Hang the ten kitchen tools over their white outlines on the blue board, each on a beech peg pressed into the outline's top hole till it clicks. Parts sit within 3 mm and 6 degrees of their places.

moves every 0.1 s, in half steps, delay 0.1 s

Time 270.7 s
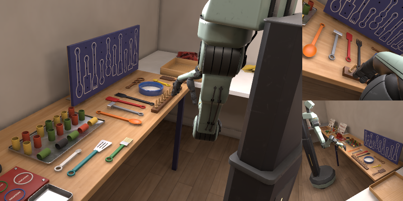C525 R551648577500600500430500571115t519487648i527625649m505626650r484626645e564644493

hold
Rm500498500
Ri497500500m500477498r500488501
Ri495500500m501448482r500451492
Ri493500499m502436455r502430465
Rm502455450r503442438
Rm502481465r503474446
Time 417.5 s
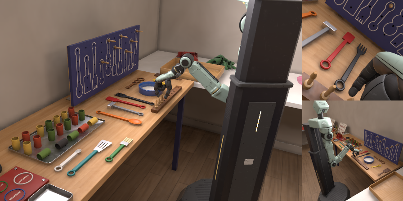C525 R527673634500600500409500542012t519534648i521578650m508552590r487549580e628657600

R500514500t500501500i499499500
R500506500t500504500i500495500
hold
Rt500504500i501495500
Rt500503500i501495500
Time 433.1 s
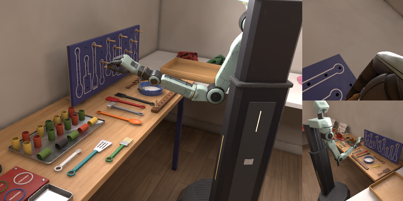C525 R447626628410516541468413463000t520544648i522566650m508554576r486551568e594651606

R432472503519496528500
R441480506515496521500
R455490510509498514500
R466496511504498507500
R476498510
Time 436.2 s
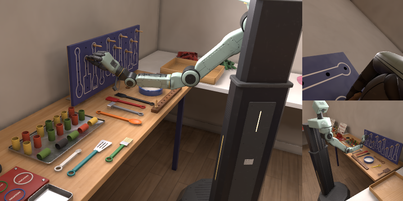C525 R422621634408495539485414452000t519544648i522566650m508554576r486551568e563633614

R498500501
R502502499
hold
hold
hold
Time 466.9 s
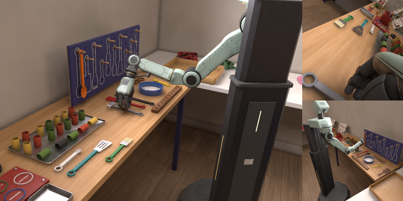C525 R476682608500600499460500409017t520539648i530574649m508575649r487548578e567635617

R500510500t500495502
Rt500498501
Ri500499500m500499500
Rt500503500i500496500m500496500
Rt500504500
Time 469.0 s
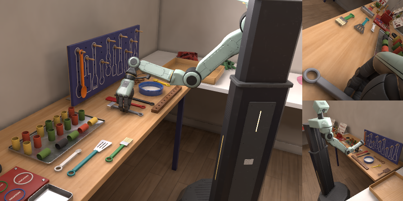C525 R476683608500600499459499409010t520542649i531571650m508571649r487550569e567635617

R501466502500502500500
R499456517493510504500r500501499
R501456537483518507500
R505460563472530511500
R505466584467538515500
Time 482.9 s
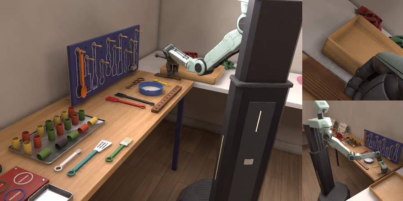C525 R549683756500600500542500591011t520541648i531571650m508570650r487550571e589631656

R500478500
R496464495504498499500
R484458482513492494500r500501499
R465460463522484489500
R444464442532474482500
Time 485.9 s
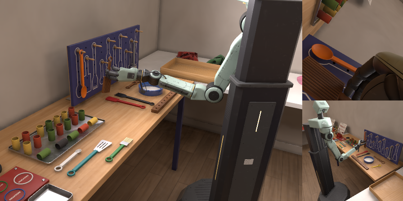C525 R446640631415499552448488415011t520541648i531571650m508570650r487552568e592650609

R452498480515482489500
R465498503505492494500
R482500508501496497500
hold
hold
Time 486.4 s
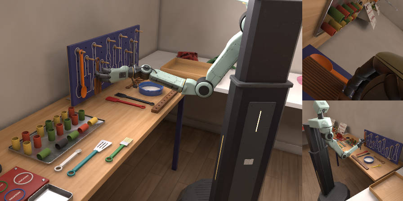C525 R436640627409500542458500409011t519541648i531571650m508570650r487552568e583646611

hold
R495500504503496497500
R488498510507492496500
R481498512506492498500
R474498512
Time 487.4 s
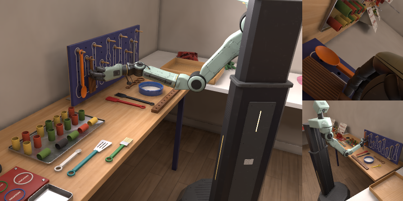C525 R426640632407500538462504407011t520541648i531571650m508570650r487552568e573639616

hold
hold
R500504500500502500500
R499508498501502502500
R499510498
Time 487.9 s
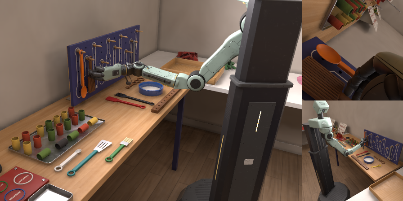C525 R426640632408499538462504408011t520541648i531571650m508570650r487552568e573639616

R500508500t501513496i498493498m499493497
R501504502t500505499i499498499m500497499
Rt500499500i500501500m500501500
hold
Ri501501500m500501500
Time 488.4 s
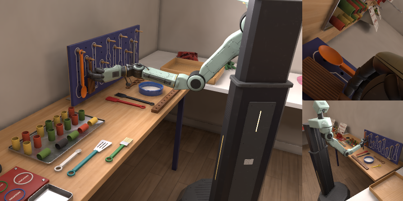C525 R426641632408499538462504408014t519538649i531572650m508571650r487552568e573639616

Rt501500500i500501500m500501500
Rt500498500i500503500m500503500
Rt500493500i500506500m500509499r500499503
Ri500506500m500507499r500497507
Rt500496500r500497508
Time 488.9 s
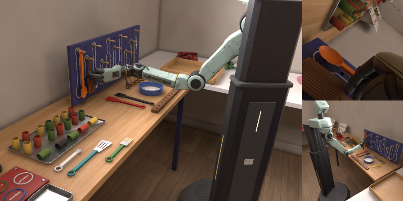C525 R426642632408499538462504408026t519533649i531578650m508579650r487550571e573639616

Rr500499507
Rt500501500r500500505
hold
Rr500500502
hold
hold
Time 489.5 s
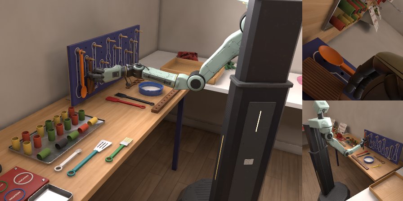C525 R426642632408499538462504408028t519533649i531579650m508580649r487549579e573639616

R515500493
R529500487
R550500478499500498500
R561498475499498496500
R564506482493494485500
R559516494485492473500
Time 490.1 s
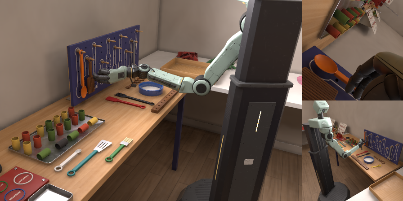C525 R437642627407503537463504407028t519533649i531579650m508580649r487549580e584646612

R558522503480490462500
R557526507475492453500
R558528511473494448500
R558528511473496441500
R556528512475498439500
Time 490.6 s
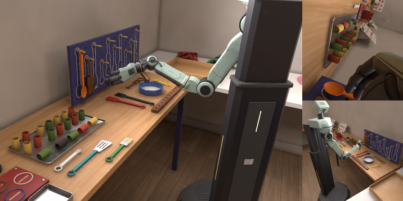C525 R454651628415546525470497405028t519533649i531579650m508580649r487549580e586646616

R555524510476502438500
R557524507476504436500
R556524505478504436500
R557524507480504437500
R556526505481506439500
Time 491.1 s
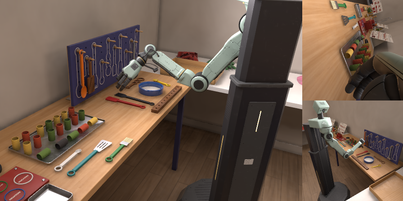C525 R471660629455588512465494407028t519533649i531579650m508580649r487549580e576640622

R552528505483508440500
R545534503486506448500
R534536502490504461500
R519536500495502478500
R506530500497500490500
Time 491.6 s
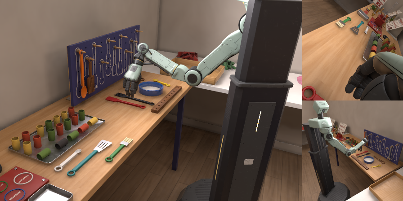C525 R485669629498600500458499409028t519533649i531579650m508580649r487549580e570635626

R502516499499500496500
hold
hold
R496506501t500503500i500498500m500498500
R490514503i500499500m500499500
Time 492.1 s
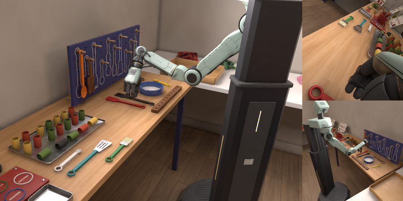C525 R485673629500600500458500409027t519534649i531579650m508579649r487549580e570635626

R486524502t501508498i499497499m500497499r500500498
R486530502t500501500i500499500m500498500r500500501
R490534503501502502500t500504499i500499500r500499500
R496532501t500497501i500501501m500501501r500500501
R500526500i500500501m500500501
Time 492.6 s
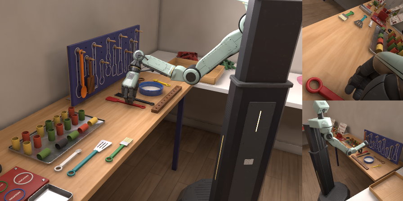C525 R482681630500600500457500409020t520539648i531577650m508577650r487548579e569634626

R500518500
Ri500499500
R500502500
Rt500502500i500496500m500497500
Rt500505500i500494500m500494500
Ri500493500m500494500
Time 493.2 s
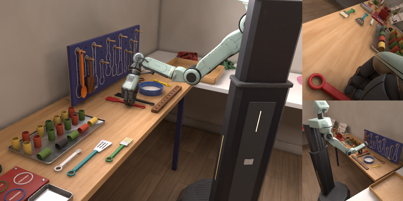C525 R482683630500600500457500409020t520537649i531575651m508575650r487548580e569634626

Rt500505500i500493500m500494500
Rt500501499i500497499m500498499
Rt500508498i499496498m499496498r500500499
Rt501515495i499493497m499494496r500500496
Rt502520494i498491497m499492496
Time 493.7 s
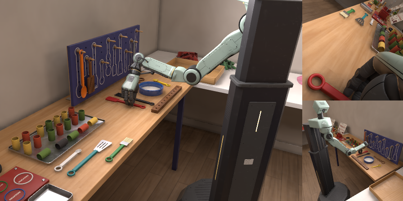C525 R482683630500600500457500409013t520539649i531570650m508570650r487549579e569634626

Rr500500496
R500500500r500500497
R500498500t502518494r500500497
Rr500501497
hold
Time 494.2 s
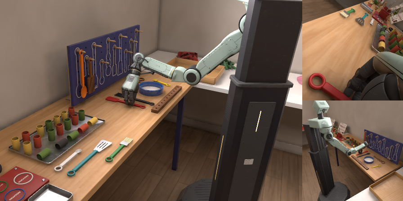C525 R482683630500600500458500409011t520540648i530570650m508570650r487549573e569634626

R500498500r500501497
hold
Rr500501497
hold
R500490500
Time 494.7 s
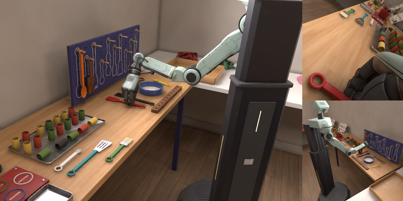C525 R482683630500600500457500409011t520541648i530570650m508570650r487550569e569634626

R500474500r500501499
R500460508494504502500
R503454524485512507500
R508456546477520513500
R510462566469530520500
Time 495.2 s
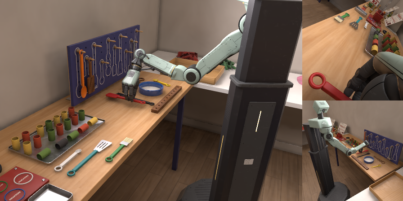C525 R482674633496600493452492413011t520541648i530570650m508571650r487551568e572635630

R513464582461536523500
R515466589459540523500
R516468591458542526500
R518470591458542526500
R520472590458542526500
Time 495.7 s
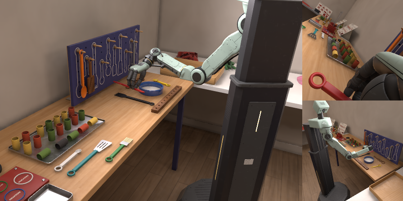C525 R485664655466587465433452444011t520541648i530570650m508570650r487551568e587639640

R520472590460544525500
R521474588460544525500
R521474588458542526500
R521474588458542526500
R521476588458544526500
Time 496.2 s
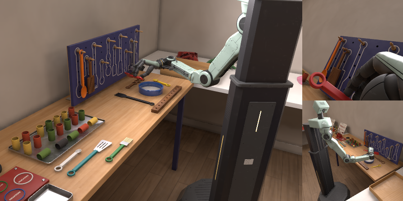C525 R489654679432559456436423496011t520541648i530570650m508570650r487551568e599644641

R522476590457544524500
R522476590457542524500
R522474590457542524500
R522474591455542524500
R520474592455542523500
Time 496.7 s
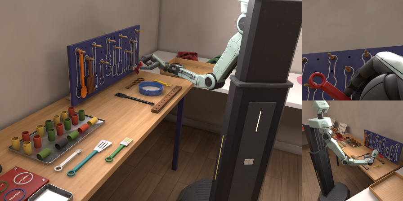C525 R495646704408524470463421549011t520541648i530570650m508570650r487551568e604647638

R521472594455542523500
R522472596452542521500
R521472600452540519500t501517495i499490497
R519468601451540517500
R517466602450538516500
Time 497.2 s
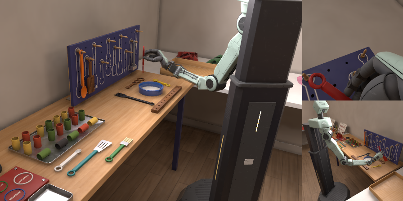C525 R501636732400498502502448586011t520541648i531570650m508570650r487551568e604647636

R517464600452538513500
R512462597452538509500
R505464589456534506500
R496468573461530504500
R488474554469522501500
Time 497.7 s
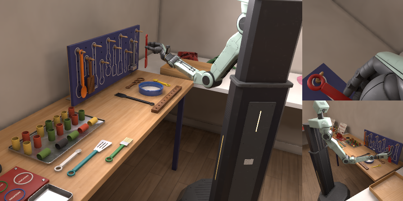C525 R504627759406496535535490593011t519540649i531570650m508570650r487551568e596642643

R479486532483512499500
R478496515
hold
hold
hold
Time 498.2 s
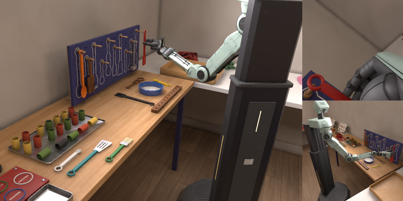C525 R500625766409500542542500591011t519540649i531570650m508570650r487551568e592638647

hold
R494500502498502501500
R487502506494504502500
R480500508496504501500
R474500510
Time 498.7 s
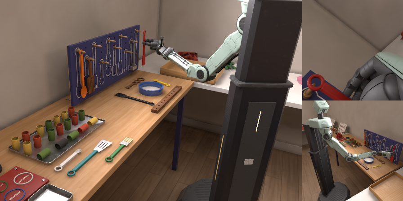C525 R498625767410500544544502590011t519540649i531570650m508570650r487551568e589636648

R469498514
R469500514
R474500510
R482500508
R489498505
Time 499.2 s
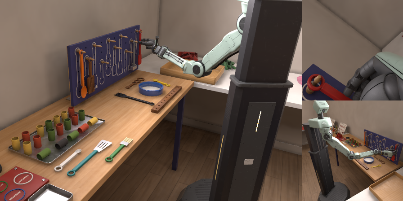C525 R491625770410500544544502590011t519540649i531570650m508570650r487551568e584631652

hold
hold
hold
R502502499t502518494i498490496m500493497
R502504499
R502508499
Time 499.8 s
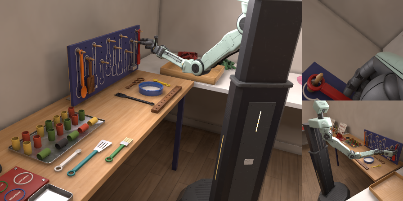C525 R490625770410500544544502590011t519540649i531569650m508571650r487551568e583630653

R500510500t502514496i498493497m500494498
Rt501505499i499497499m500498499
Rt500499500i501500500m499500500
Ri501500500m500501500
Rt500499500i500501500
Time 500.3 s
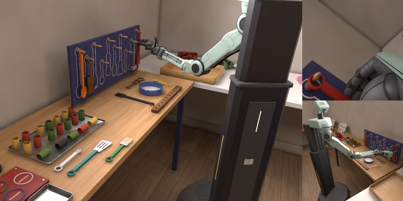C525 R490626770410500544544502590014t519538649i531571650m508571650r487551568e583630653

Rm500501500
Rt500498500i499503500m500503500
Rt500494500i500508500m500506500r500499503
Rt500493500m500507500r500497507
Rt500496500r500497508
Rt500499500r500499507
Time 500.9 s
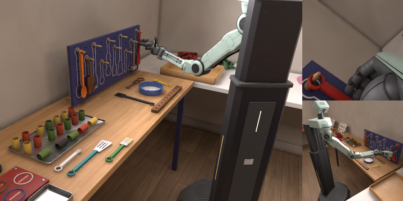C525 R490626770410500544544502590028t519532649i531579650m508579650r487549573e583630653

Rt500501500r500500505
hold
Rr500500502
hold
hold
R499500503503504501500
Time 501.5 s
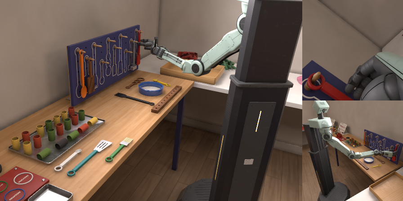C525 R490626770410500544544502590028t519533649i531580650m508580650r487549579e583630653

R496498501506508500500t500502500i500497500m500498500
R494498500506506500500t500506500i500494500m500494500
Ri500493500
Rt500506500i500493500m500494500
R502500499t500505500i500493500m500494500
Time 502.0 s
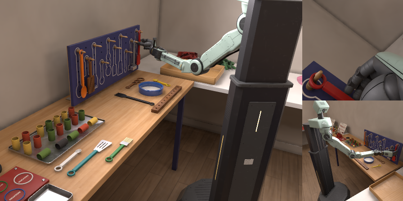C525 R489626771412498548548499588017t519538649i531573650m508575650r487549579e582629653

Rt500505500m500494500
Rt500500499i499499499m500497499
Rt501509497i499495498m500497498r500500499
Rt501516495i498492497m499495497r500500497
Rt502521493i498489496m499492496r500500496
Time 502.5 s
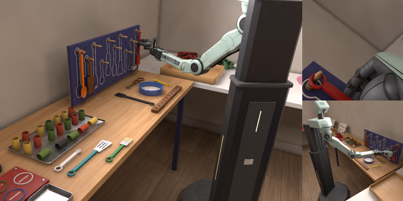C525 R489626771412498548548499588012t520539649i531570650m508570650r487549579e582629653

hold
Rt502519494r500500497
Rr500500497
R500498500r500500497
R500494500r500501497
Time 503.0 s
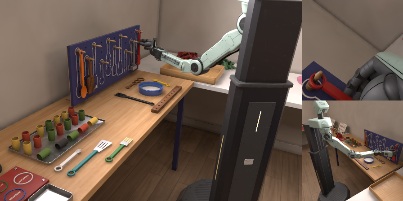C525 R489626771412498548548499588011t519540649i531570650m508570650r487549573e582629653

R500492500
R500492500i498490497r500501497
hold
Rr500501497
hold
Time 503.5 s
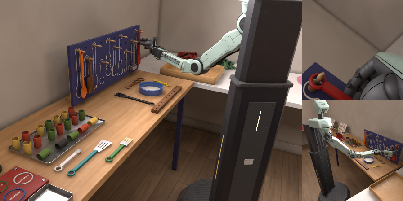C525 R489625771412498548548499588011t519540649i531570651m508570650r487550569e582629653

hold
R502496499496500499500
R500494500493498498500
R497498499496498499500
R499504498
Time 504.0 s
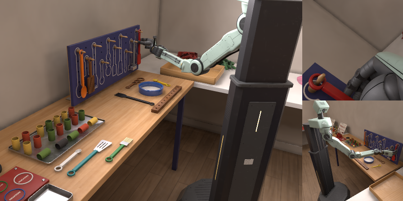C525 R489624771412500547547502588011t519540649i531570651m508570650r487551568e582629653

R500508500
R500508500t501514496i499492497m500494497r500501500
R500504500t500505499i500497499m500498499
Rt500499500i500501500m500501500r500499500
Rr500499500
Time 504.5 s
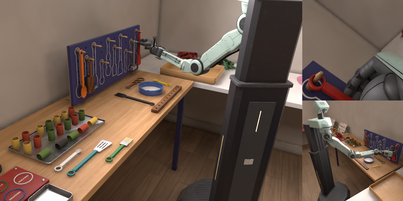C525 R489626771412500547547502588012t519539649i531570650m508571650r487551568e582629653

Ri499501500m500501500
Rt501500500i500501500
Rt500497500i500503500m500503500
Rt500493500i500508500m500507500r500499503
Rt500493500i500508500m500507500r500499506
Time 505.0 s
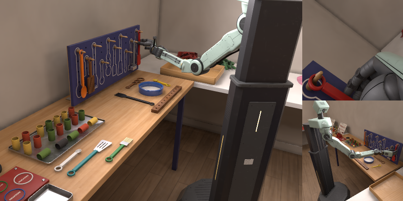C525 R489626771412500547547502588018t519537649i531573651m508574650r487550568e582629653

Rt501497500r500500508
Rr500499507
Rr500499506
hold
hold
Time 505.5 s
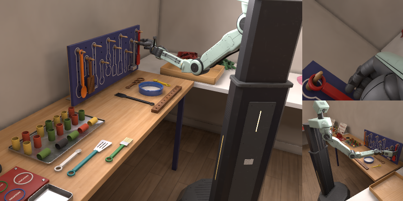C525 R489626771412500547547502588029t520532649i531580651m508580650r487548578e582629653

hold
hold
R511500495
R524500490
R541500483
R555500474499502498500
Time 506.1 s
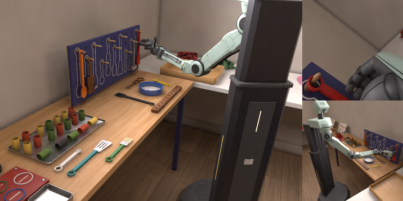C525 R492626769412500547547502588029t520532649i531580651m508580650r487548579e586634650

R563512459495508489500
R565522446489514478500
R562534437482516468500
R559544433477516461500
R556548432474514456500
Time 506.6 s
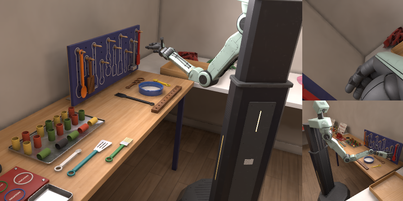C525 R510633756419522555556502583029t520532649i531580651m508580650r487548579e596645635

R555548435471512453500
R554548433468510451500
R559550429465508450500
R561550426463506449500
R561548428461506449500
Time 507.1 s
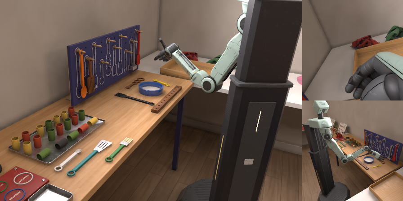C525 R527648736445569547564498577029t520532649i531580651m508580650r487548579e598648629

R562550430460504452500
R561550433458504452500
R555548441462504458500
R542548453468502464500
R530546468475502474500
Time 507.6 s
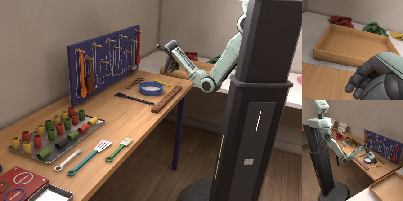C525 R544663717480596519566499575029t520532649i531580651m508580650r487548579e596647629

R514538483485502486500
R505528494494502494500
hold
hold
hold
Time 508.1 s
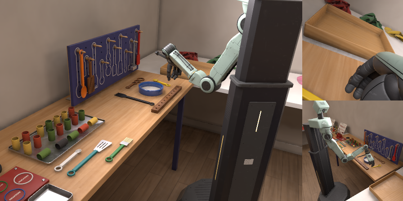C525 R547671713490599510566500575029t520532649i531580651m508580650r487548579e596647629

hold
R494506506497500499500t500501500i500497500m500499500
R485514511497500497500t500506499i500495499m500497499
R476522518496500493500t500502500i500497500m500498500
R468524525493500492500t500503499i500497499m500498499
R463526528493500492500t499500500i500501500m500499500
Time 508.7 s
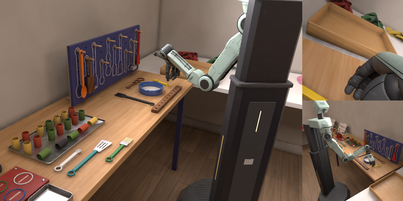C525 R543674716493600506566500575023t520535649i531576650m508578650r487548579e590644633

R461526529494500494500i500501500
R466524525494500494500t500499500i500501500
R472522519494500495500
R483520512497500497500
R492518507
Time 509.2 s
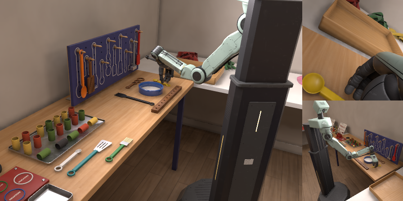C525 R534681722500600500567500575022t519535648i531576650m508577650r487548579e581636641

R499512503
R500508500
hold
hold
Ri500499500m500499500
